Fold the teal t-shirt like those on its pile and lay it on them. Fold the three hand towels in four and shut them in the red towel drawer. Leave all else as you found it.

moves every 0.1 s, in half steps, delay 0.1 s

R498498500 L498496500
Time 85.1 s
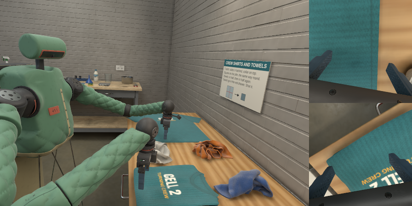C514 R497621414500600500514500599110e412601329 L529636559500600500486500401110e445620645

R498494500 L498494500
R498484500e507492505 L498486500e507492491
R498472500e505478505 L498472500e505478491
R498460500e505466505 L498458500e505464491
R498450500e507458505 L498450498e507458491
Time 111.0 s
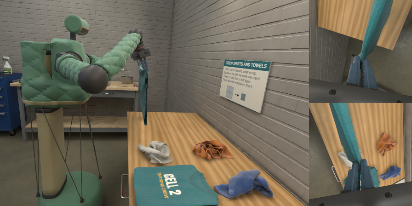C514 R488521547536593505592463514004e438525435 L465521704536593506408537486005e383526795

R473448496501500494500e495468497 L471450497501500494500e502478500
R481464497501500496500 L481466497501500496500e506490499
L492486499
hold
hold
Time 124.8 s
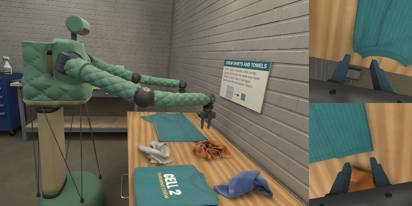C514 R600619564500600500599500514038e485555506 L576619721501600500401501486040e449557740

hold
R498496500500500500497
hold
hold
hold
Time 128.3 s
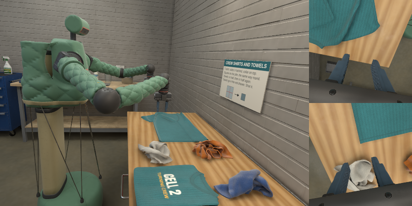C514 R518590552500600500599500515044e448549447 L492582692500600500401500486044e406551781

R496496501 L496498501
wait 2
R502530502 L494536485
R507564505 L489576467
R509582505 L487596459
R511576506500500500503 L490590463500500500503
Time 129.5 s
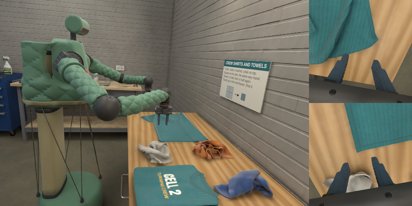C514 R522615553500600500599500515043e448559450 L489613680500600500401500486047e407566775

R505554503 L492564477e509528480
R505550503 L493558481
R503546504 L493552481
R502542502500500500503 L494548485
R502538502 L496542488500500500503
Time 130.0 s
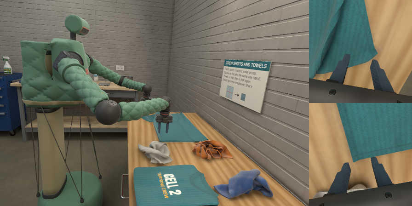C514 R523630554500600500599500515042e448564453 L487629673500600500401500486042e407573771

R500532502 L497538494
R498530502 L495534497500500500496
R498526502500500498503 L496528499
R498522502500500498495 L498524500
R498520500 L498522500
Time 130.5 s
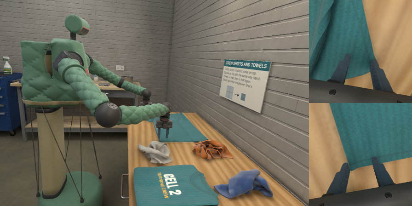C514 R524640555500600500599500515045e448568454 L487640672500600500401500486040e407578769

R498518500 L498518500
R498514500 L498514500
R498510500 L498510500
R498504500 L498506500
hold
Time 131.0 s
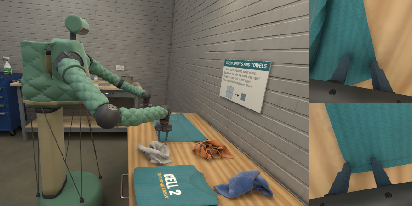C514 R524644555500600500599500515040e447570455 L487645672500600500401500486040e406580768

hold
hold
hold
R498502500500500500490 L498502500500500500490
hold
hold
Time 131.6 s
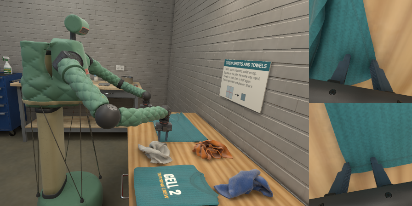C514 R524644555501600500599500515036e448570455 L487645672500600500401500486040e406580768

R498502500500500500497
hold
hold
R498502500500500502490 L498502500500500500490
R498502500500500502490
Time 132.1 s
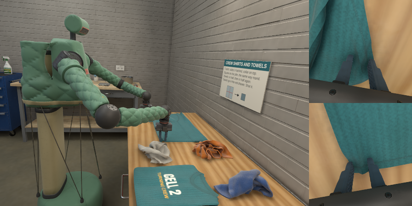C514 R524644555501600500599499515019e448570455 L487645671500600500401500486021e406580768

hold
hold
R496502499500500500491 L498502500500498500490
hold
L496502503498500500497
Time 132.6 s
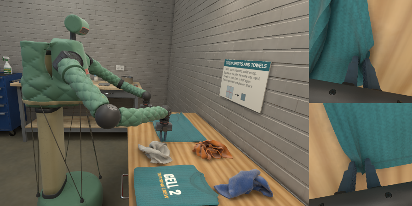C514 R524644555500600500599500515016e448570455 L487645671500600501401500485011e406580768

hold
R498502500500500500495 L496502503500500500500
L498502500
hold
hold
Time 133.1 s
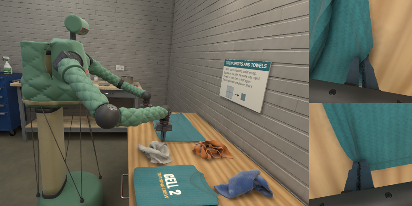C514 R524644555500600500599500515004e448570455 L487645671500600500401500485007e406580768

hold
R498502500500500500490
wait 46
R498498498 L484498501
R500494498 L469494499
R502490500 L465488499
R502486500 L469482499
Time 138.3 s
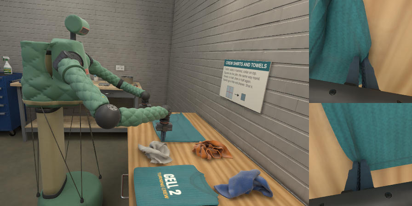C514 R524644555500600501599500515003e447570455 L483644671500600500401500485007e405580769

R504484499 L476478500
R504484499 L480476501
R504486501 L488474502
R504486501 L492470503
R506484501498500502500 L498468502500500502500
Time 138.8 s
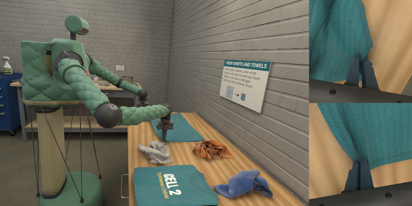C514 R526641554500600500599500515003e448569455 L479639671500600500401500485007e402578772

R506484501499500504500 L503464504499500504500
R506484501499500506500 L509458505499500506500
R506484501499500506500 L513452506499500506500
R508482501499500506500 L519448505499500506500e531478493
R508482501499500506500e521494519 L523448506499500506500
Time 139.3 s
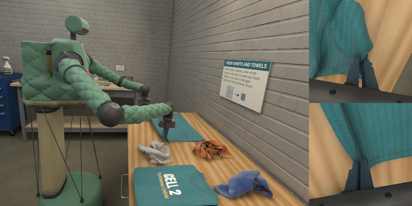C514 R528637554496600500599504514003e450568457 L481628672496600499401496485007e405574772

R509484503499500506500 L527450506499500506500
R511484502499500506500 L527452506499500506500
R511484502499500506500 L527456506499500508500
R511484502499500508500 L532458507499500508500
R511486502497500509500 L535462504499500508500
